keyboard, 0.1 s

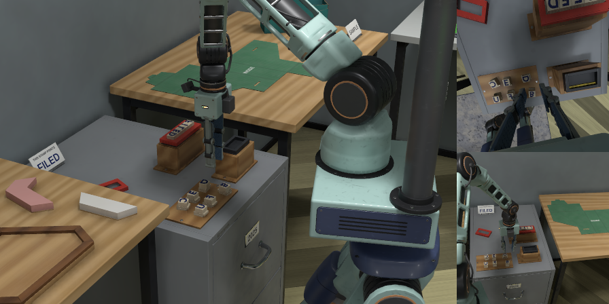R -34 883 1691, 1 100 0, 39 0 92, 35. Base. Camera 1694, 0 46 89, 100 0 0

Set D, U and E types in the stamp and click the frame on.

> a7 f6 s2
